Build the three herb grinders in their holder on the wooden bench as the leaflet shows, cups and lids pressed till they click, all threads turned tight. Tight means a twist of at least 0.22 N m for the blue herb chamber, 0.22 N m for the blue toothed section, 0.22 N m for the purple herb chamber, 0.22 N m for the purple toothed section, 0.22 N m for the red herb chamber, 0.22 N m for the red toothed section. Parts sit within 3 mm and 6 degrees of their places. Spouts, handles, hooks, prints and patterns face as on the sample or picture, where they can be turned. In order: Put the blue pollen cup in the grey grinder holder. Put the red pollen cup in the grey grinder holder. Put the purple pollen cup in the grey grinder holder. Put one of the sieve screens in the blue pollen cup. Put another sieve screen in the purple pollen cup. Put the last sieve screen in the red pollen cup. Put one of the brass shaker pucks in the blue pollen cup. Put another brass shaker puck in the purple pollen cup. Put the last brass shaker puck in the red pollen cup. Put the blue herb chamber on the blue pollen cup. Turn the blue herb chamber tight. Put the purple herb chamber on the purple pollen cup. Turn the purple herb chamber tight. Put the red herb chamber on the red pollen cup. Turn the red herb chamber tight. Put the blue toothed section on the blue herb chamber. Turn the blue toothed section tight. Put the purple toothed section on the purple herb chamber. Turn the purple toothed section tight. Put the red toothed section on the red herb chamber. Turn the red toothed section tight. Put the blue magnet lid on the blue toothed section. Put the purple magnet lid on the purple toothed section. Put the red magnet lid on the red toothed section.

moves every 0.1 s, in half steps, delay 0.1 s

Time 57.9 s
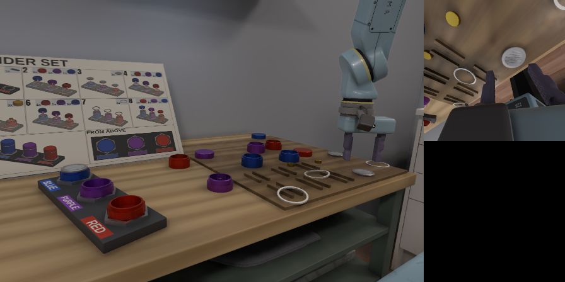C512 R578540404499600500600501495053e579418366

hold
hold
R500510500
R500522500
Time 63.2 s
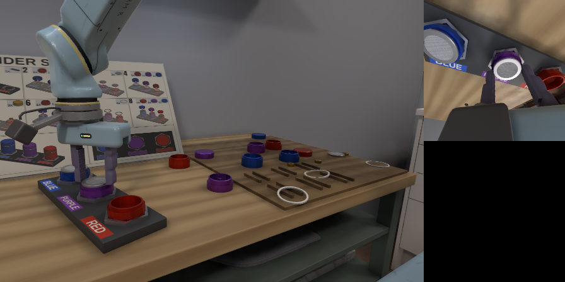C512 R448540361500600500598500482043e508448327

R496500501
hold
hold
hold
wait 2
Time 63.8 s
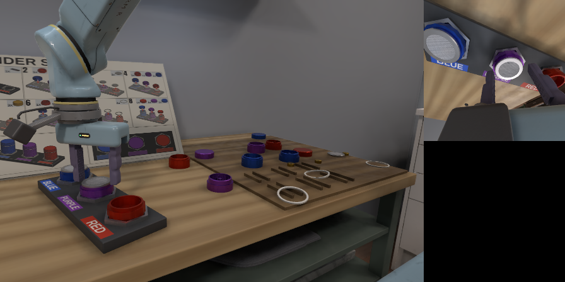C512 R447540361500600500598500482053e508448327

R500478500
R506456503500500500503
R529436518500502500500
R554436535500506500500
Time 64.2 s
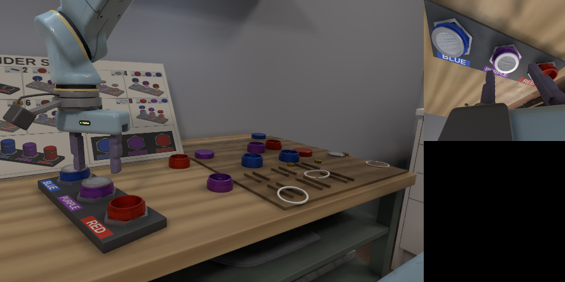C512 R448533362500600500598500482056e510446327

R581458553500510500500
R598492562500512500500
R605510567500512500500
R605510565500510500500e537472532
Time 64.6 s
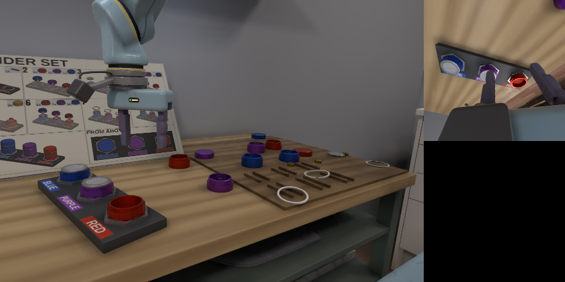C512 R466527374500600500597501475056e519434331

R605510565500512498500
R605512565500512498500
R605512565500512500500
R607512566500512500500
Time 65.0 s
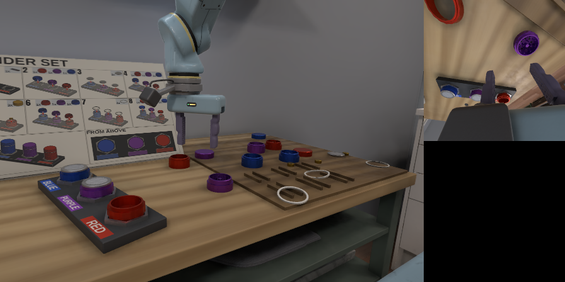C512 R489530388500600500594500467056e528429338

R605512565500512500500
R605512565500512498500
R605512565500512498500
R605512567500510500500
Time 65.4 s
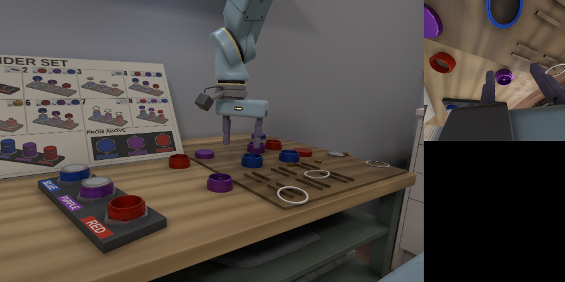C512 R512532403500600500591500458056e536426349

R607512566500510500500
R605512565500512500500
R605512565500512500500
R605512565500512500500
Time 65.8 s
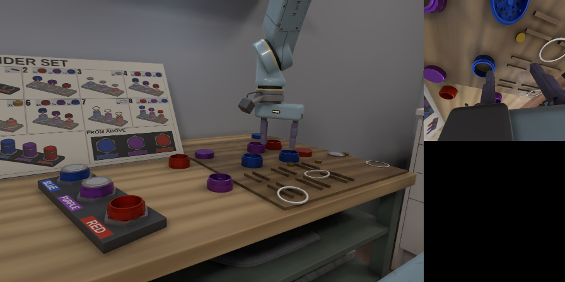C512 R535535418500600500587500451056e546427361

R605512565500512500500
R607512566500512500500
R607512566500512498500
R605512565500512498500
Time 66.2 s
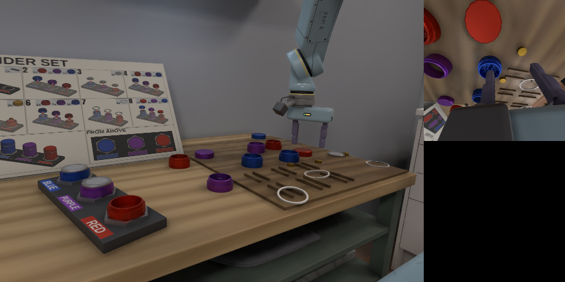C512 R558538432500600500582500443056e557430373

R602512563500512500500
R596512560500510500500
R573510545500508500500
R549506530
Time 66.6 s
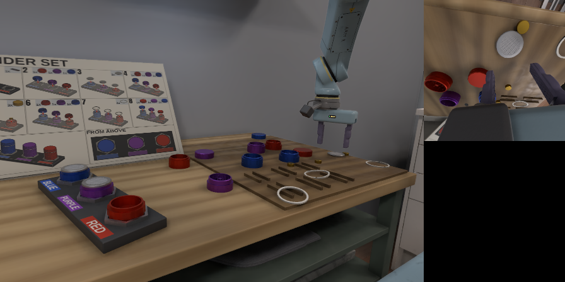C512 R579540446500600500578499437056e568436384

R524502515502502500500
hold
hold
hold
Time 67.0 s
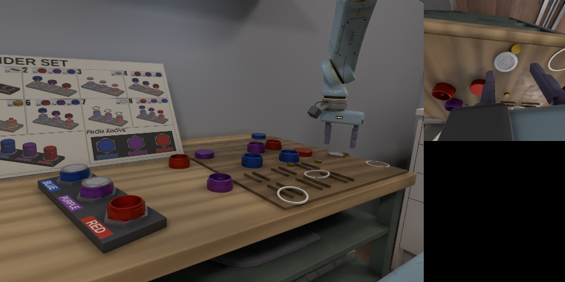C512 R584541449500600500577500436056e572439387

R498510502
R495520503
R496522501
R500518500
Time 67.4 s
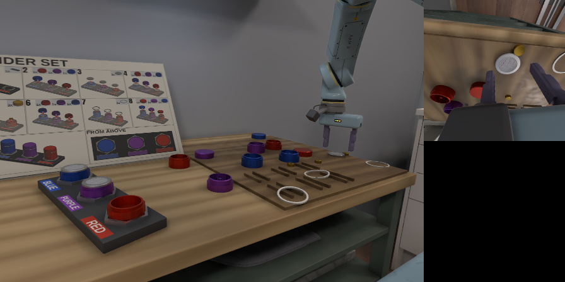C512 R583543449500600500577500436056e572440388

R502518498
R502518498
hold
R500502500500500500485
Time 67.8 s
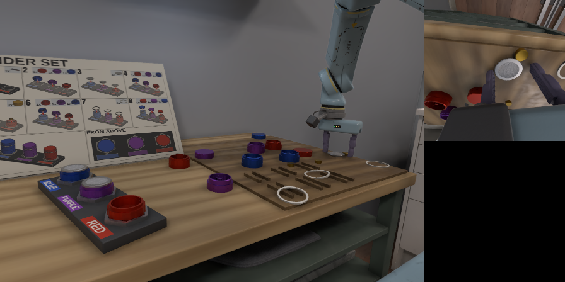C512 R583547449500600500577500436056e572442390

R500500500
hold
hold
R500500500500500500495
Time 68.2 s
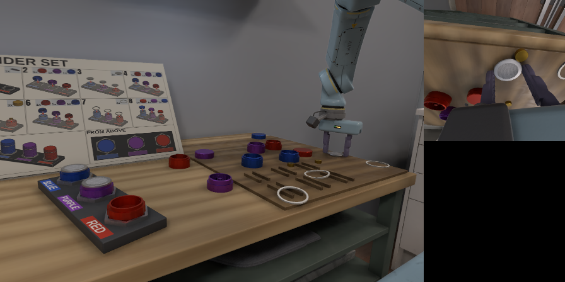C512 R583547449500600500577500436044e572442390

hold
hold
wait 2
R498476498
R493454493
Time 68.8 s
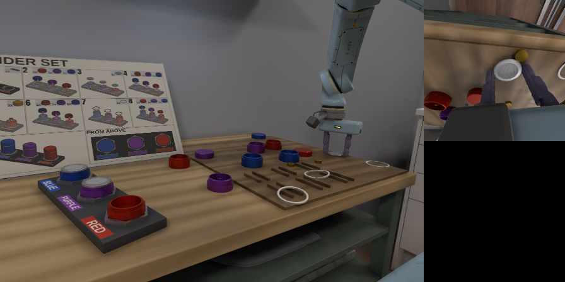C512 R583547449500600500577500436044e572442390

R467444471
R437454447
R414470430
R405488420
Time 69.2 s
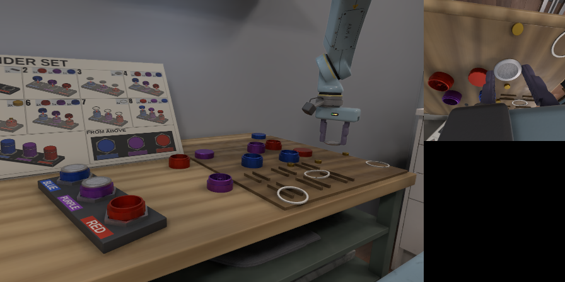C512 R576537442500600500577500436044e568434381

R402498418
R402498418
R402498418
R402500418
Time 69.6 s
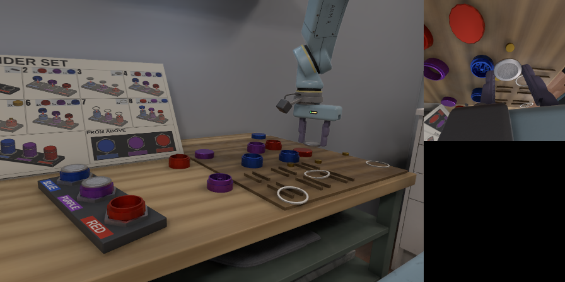C512 R556535425500600500576500436044e557427368

R400500417
R402498418e444490434
R402498418e446494432
R404498418e453496436
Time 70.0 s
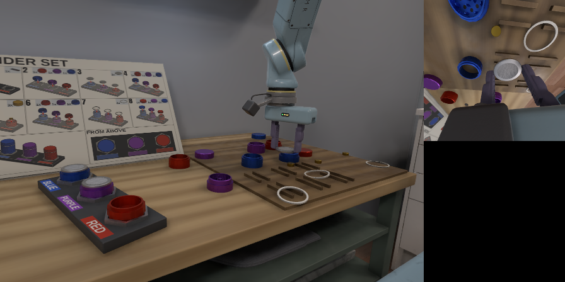C512 R534535406500600500577500436044e545423355

R404500418e455498436
R402498418e457502437
R402500418e460506435
R402500418e462510435
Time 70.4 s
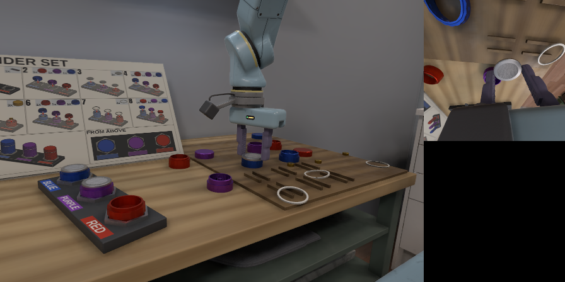C512 R513535388500600500576500435044e535423340

R402500418500500500500e461512437
R402498418
R403500420
R402500418
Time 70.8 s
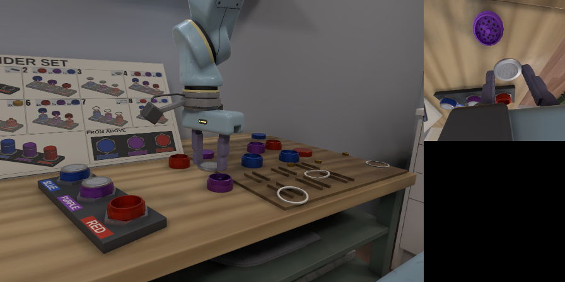C512 R492535370500600500576500435044e527425326

R407500421
R413498426
R431500444
R453500460
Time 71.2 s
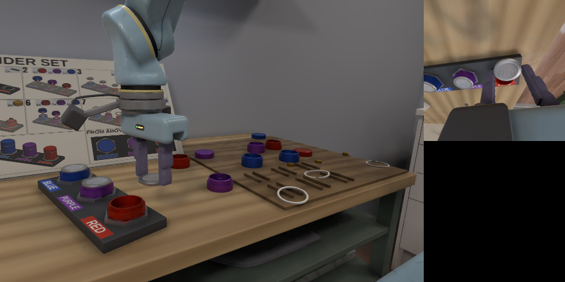C512 R472534352500600500576500435044e519431314

R477500481
hold
hold
hold
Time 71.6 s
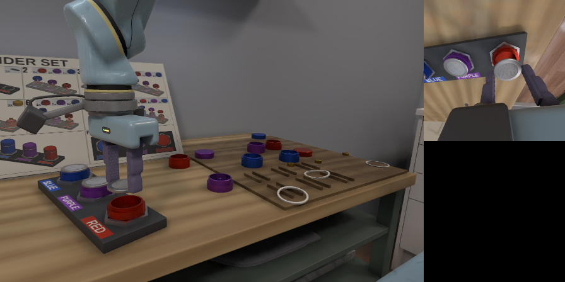C512 R466534347500600500576500435044e517433310

R500514500
R502526500
R502528500
R502520500
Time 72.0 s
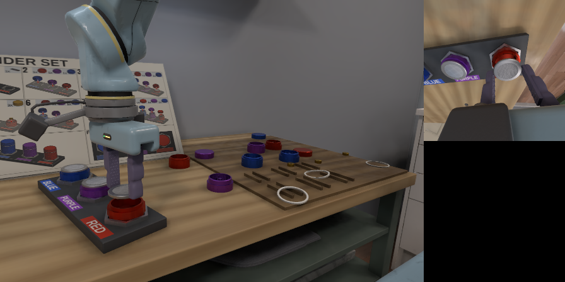C512 R466537347500600500576500436044e516435311

hold
R500504502500500500510
R498500502500500500509
R498500502
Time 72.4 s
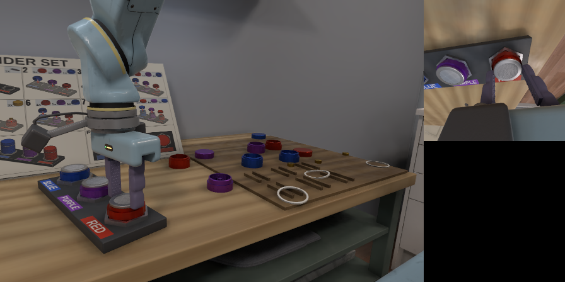C512 R466540347500600500576500436046e515436311

R498500502
hold
hold
hold
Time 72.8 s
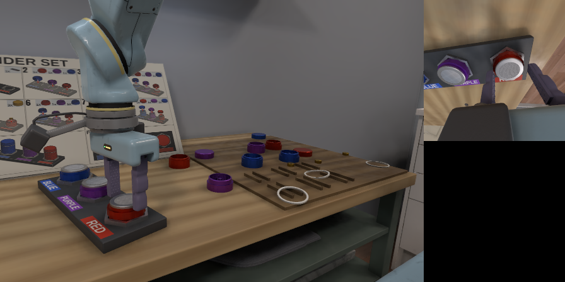C512 R466540347500600500576500436053e514436311

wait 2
R502478502
R509460508500502500473
R537462532500506500500
R566474558500508500500
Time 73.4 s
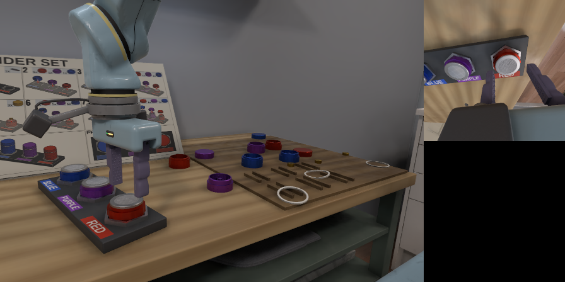C512 R467535349500600500576500435047e516434311

R585488574500510500500
R591498577500512500500
R594504581500514500500
R594502581500514498500
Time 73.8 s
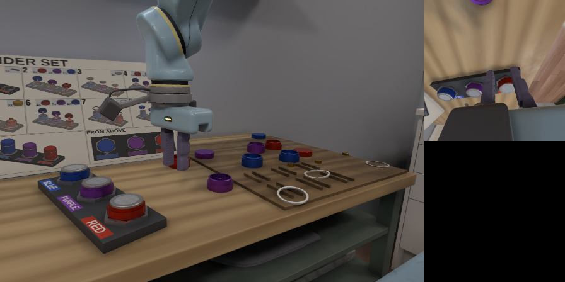C512 R486533365500600500570500429026e524427320

R594502581500514498500
R594502581500512500500
R594504581500512500500
R595504580500514500500
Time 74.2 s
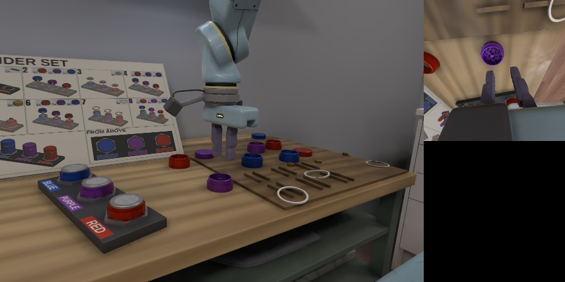C512 R506533383500600500563500422026e530424332

R595504580500514500500
R595502580500512500500
R594502581500512498500
R593504579500514498500
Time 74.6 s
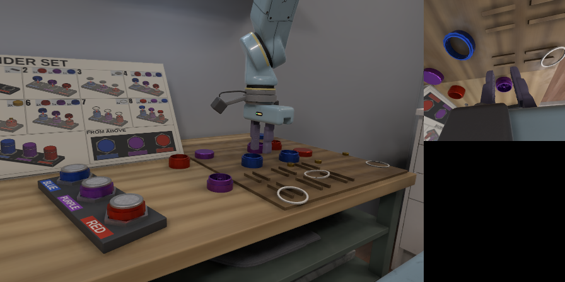C512 R526534401500600500555500416026e538423346

R589510576500514500500
R582514571500512500500
R556524548500508500500
R532528525
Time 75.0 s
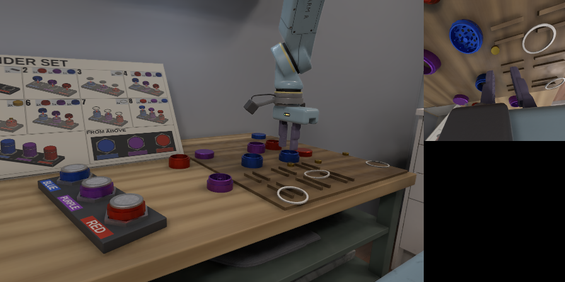C512 R544537417500600500547500412026e545427360

R512518511
R504506503
R498500500
hold
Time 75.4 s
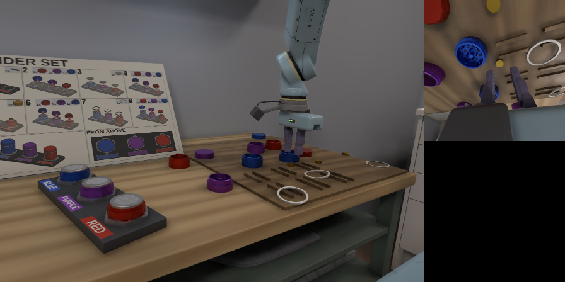C512 R547540419500600500546500411026e546429365

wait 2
R498512500
R496522499
R496524497
R498520498
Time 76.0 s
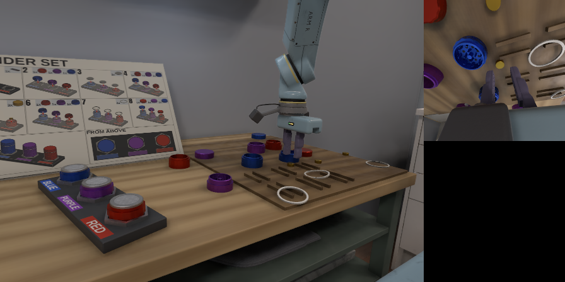C512 R546542419500600500546500411026e546431366

R500518498
R500518498
hold
R502504498500500500488
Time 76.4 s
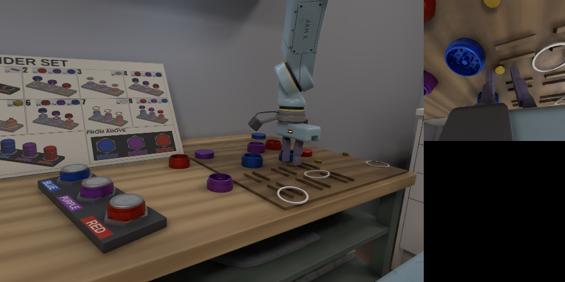C512 R546546418500600500546500411026e545433368

hold
hold
hold
hold
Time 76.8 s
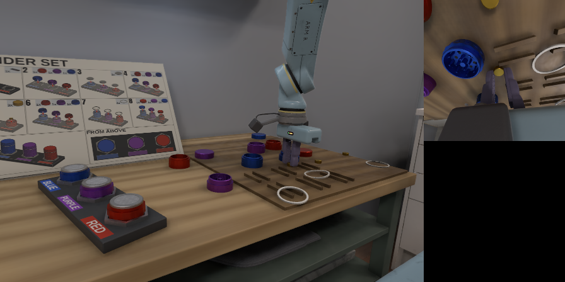C512 R547547418500600500546500411016e545433368

R500500500500500500497
hold
hold
R498478500
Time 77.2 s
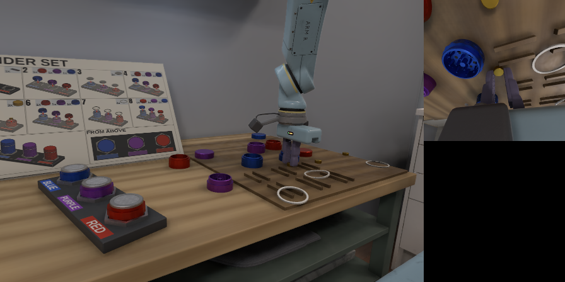C512 R547547418500600500546500411015e545433368

R493458497
R464446487
R431450478
R402466469
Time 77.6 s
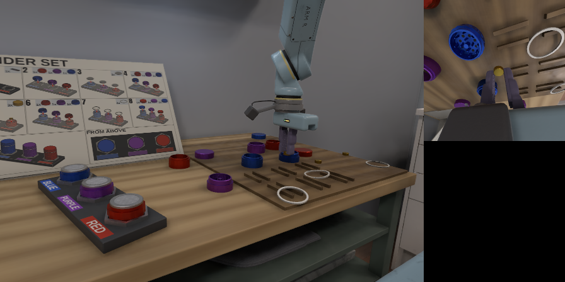C512 R541538416500600500546500411015e545429363

R391486464
R383498463
R385500463
R385498463
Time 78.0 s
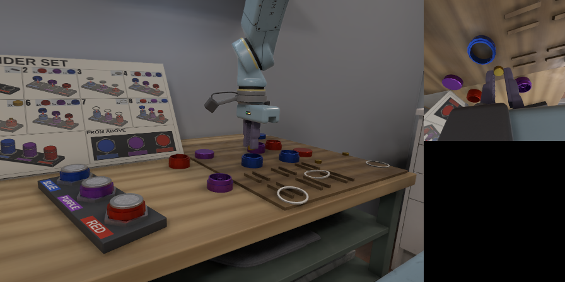C512 R518535408500600500546500411015e534429352

R385498461
R385498461
R387500464
R383500463
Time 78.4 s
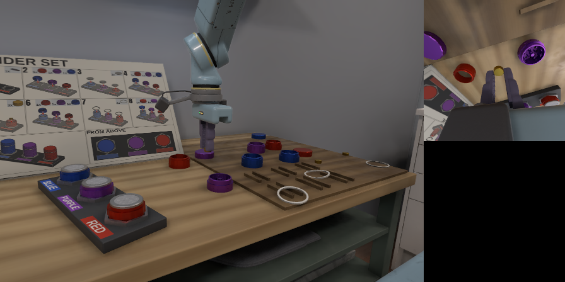C512 R493534399500600500546500411015e523435343

R385500461e452544466
R385498461
R383498461
R387498464500500502500
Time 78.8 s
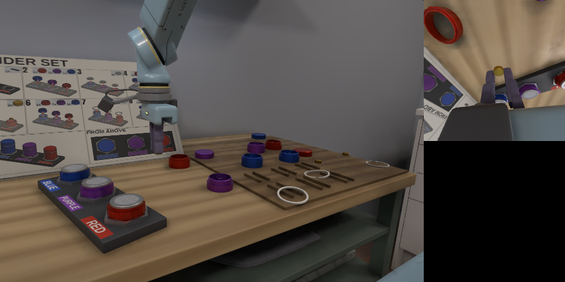C512 R468534391501600500546500411015e513444336

R389500464
R392500467
R398500468
R421500475
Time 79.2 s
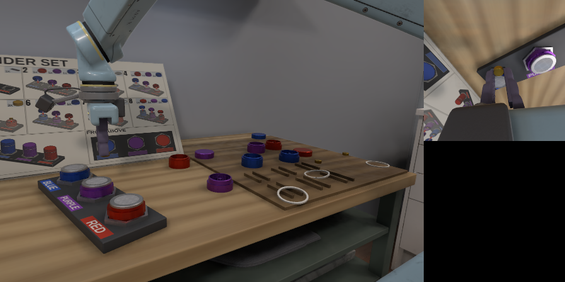C512 R444533383500600500546500411015e505457334

R446500483
R474498495
hold
R500500500
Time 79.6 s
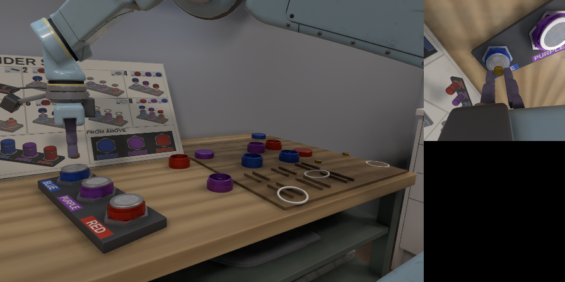C512 R434533379500600500546500411015e501468336

hold
hold
R498508502
R496520501
R498524500
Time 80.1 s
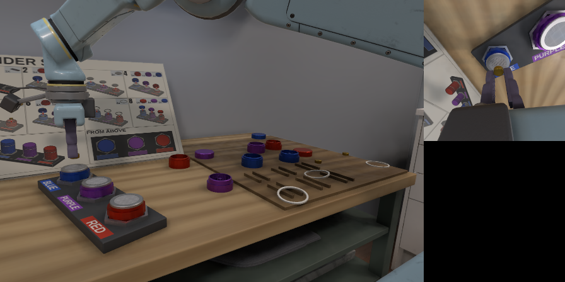C512 R434534379500600500546500411015e501469336

R498518500
hold
R500504500500500500509
R500500502
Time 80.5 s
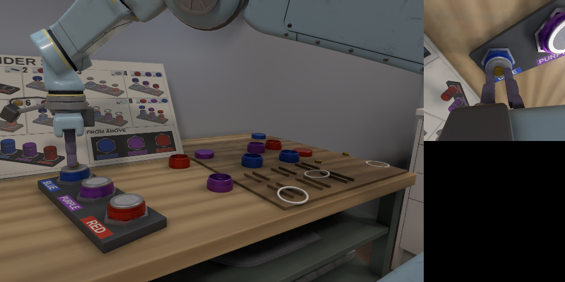C512 R433538379500600500546500411015e500471336

R497500504
hold
hold
hold
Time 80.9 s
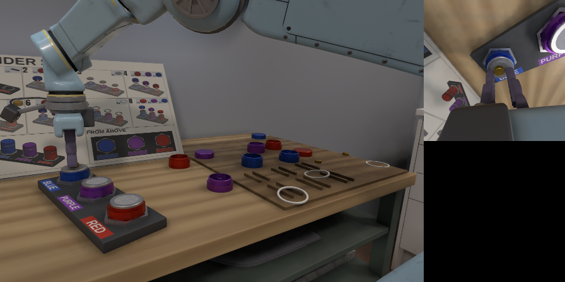C512 R433538380500600500546500411024e500472337

hold
hold
hold
R511482504500498500500
R525466509500496500500
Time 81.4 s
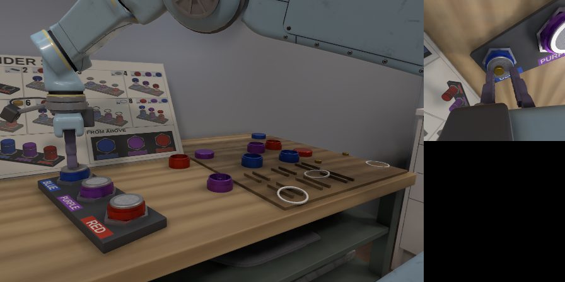C512 R433538380500600500546500411025e500471337

R553470519500490500500
R579490525500484500500
R600498532500480500500
R609500536500478498500
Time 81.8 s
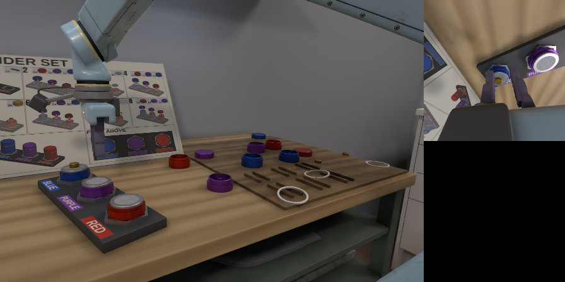C512 R447533384500600500554500416025e504459335

R615500539500478498500
R619502539500476500500
R619500539500476500500
R621500540500476498500
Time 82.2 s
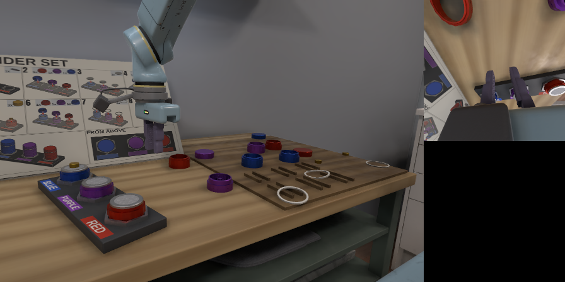C512 R472534393499600500568501427025e514444338

R621500540498478498500
R619502539498478500500e552464535
R619502539500476500500e554466535
R617500537500476498500
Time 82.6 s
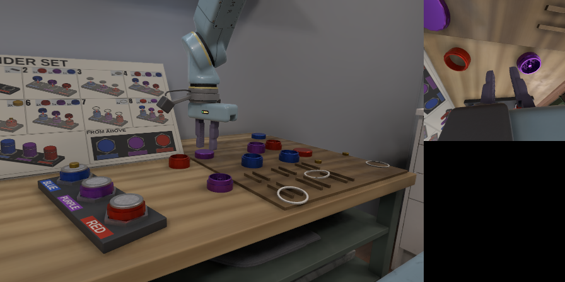C512 R498534402500600500580500440025e526434346

R619500539500478498500
R619502539500478500500
R617500539500478500500
R621500540500476500500
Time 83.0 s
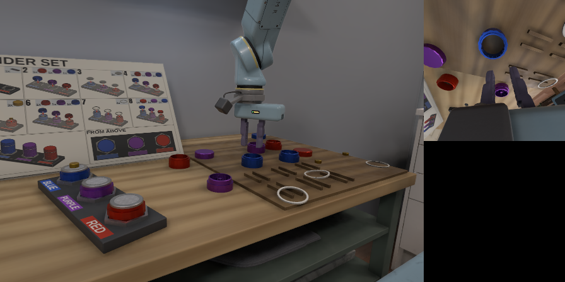C512 R523534411500600500589500455025e540427355

R617502539500476500500
R619502539500476500500
R617504537500478498500
R613510536500478498500
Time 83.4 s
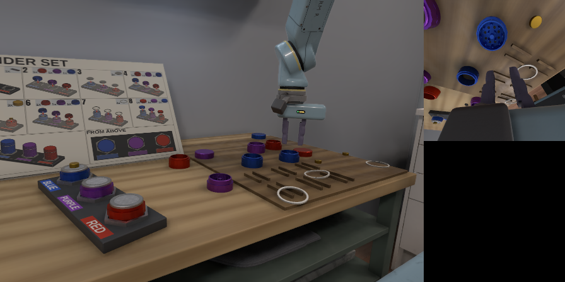C512 R549535420500600500596500472025e555424365

R586518527500484500500
R554528517500490500500
R525524509
R509512504
